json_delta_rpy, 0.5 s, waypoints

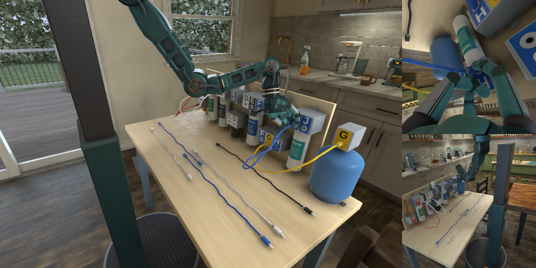R 532 -319 246, 59 -27 -76, 81 19 56, 23, tips 0 29 107, 13 8 153, -13 8 153. Base. Camera -134 -735 579, 47 75 -46, 85 -53 0

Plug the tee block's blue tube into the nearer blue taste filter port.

{"arm": {"position": {"x": -0.3, "y": -0.5, "z": -0.2}, "grip": 0.13, "thumb": {"thumb_x": 0.0, "thumb_y": 0.0, "thumb_z": -0.1}, "index": {"index_x": -24.0, "index_y": -14.0, "index_z": -16.0}, "middle": {"middle_x": 24.0, "middle_y": -14.0, "middle_z": -16.0}}, "base": {"forward": -0.1, "left": 0.0, "turn_left": 0.0}}
